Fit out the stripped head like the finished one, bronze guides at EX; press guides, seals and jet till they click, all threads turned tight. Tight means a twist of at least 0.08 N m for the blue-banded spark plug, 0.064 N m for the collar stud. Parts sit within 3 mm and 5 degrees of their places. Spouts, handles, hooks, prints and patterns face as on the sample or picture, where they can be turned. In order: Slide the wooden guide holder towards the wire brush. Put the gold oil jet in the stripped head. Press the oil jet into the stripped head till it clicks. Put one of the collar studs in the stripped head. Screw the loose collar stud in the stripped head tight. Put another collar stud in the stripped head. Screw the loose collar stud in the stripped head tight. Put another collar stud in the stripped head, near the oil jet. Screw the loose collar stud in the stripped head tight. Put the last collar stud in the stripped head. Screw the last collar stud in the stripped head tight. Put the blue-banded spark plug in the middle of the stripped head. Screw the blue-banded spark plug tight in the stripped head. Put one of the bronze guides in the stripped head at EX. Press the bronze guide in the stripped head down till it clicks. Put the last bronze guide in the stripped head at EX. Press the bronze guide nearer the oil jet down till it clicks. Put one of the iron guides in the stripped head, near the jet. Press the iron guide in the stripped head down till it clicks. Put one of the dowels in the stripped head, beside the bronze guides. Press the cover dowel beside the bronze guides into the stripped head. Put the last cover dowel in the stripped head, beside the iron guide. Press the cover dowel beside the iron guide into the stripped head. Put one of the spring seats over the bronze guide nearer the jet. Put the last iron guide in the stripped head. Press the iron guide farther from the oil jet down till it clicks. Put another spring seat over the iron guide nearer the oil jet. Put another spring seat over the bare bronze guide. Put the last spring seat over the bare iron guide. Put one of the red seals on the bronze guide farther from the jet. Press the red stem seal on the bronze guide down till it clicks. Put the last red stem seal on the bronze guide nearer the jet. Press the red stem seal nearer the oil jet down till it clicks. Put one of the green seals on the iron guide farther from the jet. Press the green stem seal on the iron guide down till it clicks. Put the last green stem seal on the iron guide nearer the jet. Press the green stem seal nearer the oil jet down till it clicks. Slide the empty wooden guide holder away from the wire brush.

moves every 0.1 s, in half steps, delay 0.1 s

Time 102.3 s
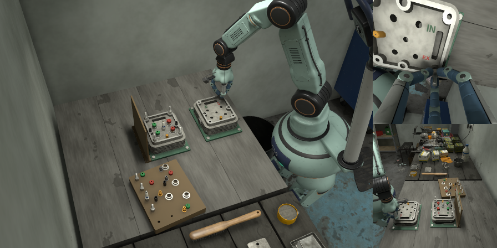C546 R540799581500600499505501600009t500488646i511506646m489506646e582672541

R499500502503602499500
R497500501500602500500
R499500502500602500500
R499500502501602498500
R499500502501600498500
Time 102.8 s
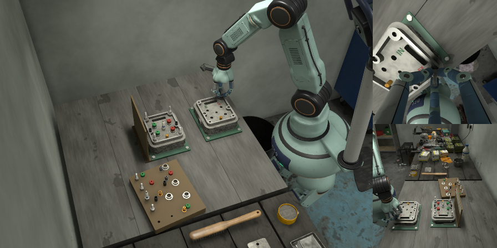C546 R540799581500600500585500552009t500488646i511507646m489506646e582672541

R499500502502602501500
R499500502502596501500t500509495i490494494m510494494
R500500500500580500500t500503499i497498499m503498499
R500500500501558498500t500499500i501500500m499501500
R500500500501530498500t500496500i503501500m497501500
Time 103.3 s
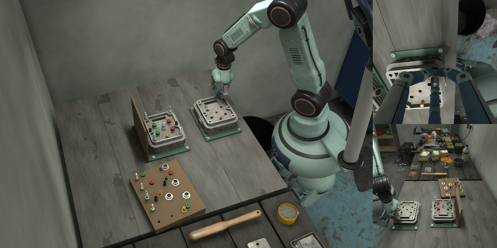C546 R540799581499600500594501467009t500488646i511507646m489506646e582672541

R500500500500510500500t500494500i505502500m496502500
Rt500492500i506503500m494503500
Rt500495500i504502500m496503500
hold
R500500500500486500500
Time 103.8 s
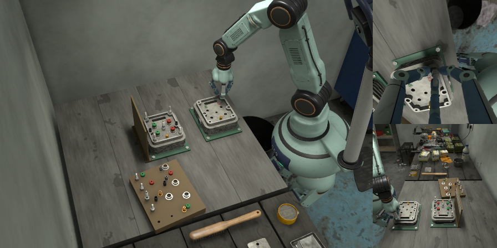C546 R540799581500600500589500454024t500480646i517510646m483509646e582672541

R500500500500448500500
R500500500500414500500
R500500500500400500500
R500500500499398502500
R500500500497400501500
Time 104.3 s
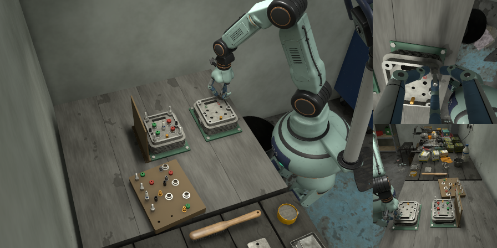C546 R540799581500600500600500507025t500480646i518510646m482510646e582672541

R500500500500400500500
R500500500500398500500
R500500500500398500500
R500500500499400502500
R500500500499400502500
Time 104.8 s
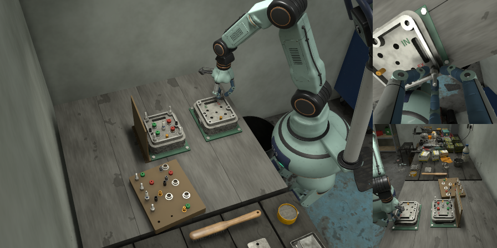C546 R540799581500600500550500586025t500480646i518510646m482510646e582672541

R502500501500398500500
R500500500500398500500
R500500500498398499500
R500500500498398499500
R500500500500398500500
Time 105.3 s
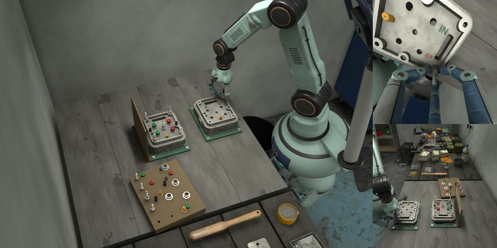C546 R540799581500600500458500591025t500480646i518510646m482510646e582672541

R500500500499400502500
R500500500499398502500
R500500500500398500500
R500500500500398500500
R500500500500400500500
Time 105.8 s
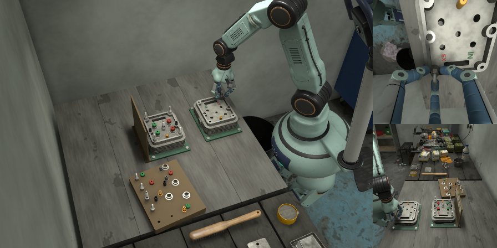C546 R540799581500600500401500517025t500480646i518510646m482510646e582672541

R500500500500400500500
R500500500500398500500
R500500500499398502500
R500500500499400502500
R500500500500398500500
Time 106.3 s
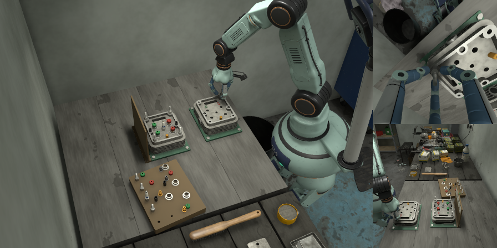C546 R540799581500600500430500428025t500480646i518510646m482510646e582672541

R500500500500404500500t500504500i497498500m503498500
R500500500500422500500
R500500500500444500500t500504500m503498500
R500500500500472500500t500504500i497498500m504498500
Rt500504500i497498500m504498500
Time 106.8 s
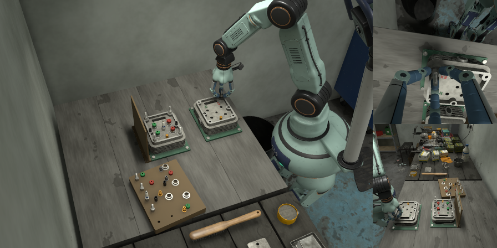C546 R540799581500600500501500400018t500483646i515509646m485509646e582672541

Rt500504500i497498500m504498500
R500500500500500500500t500504500i496498500m504498500
Rt500501500i499500500m500499500
R500502500500512500500t500505497i494497496m506496496
R500502500500552500500t500510494i488493492m512493492
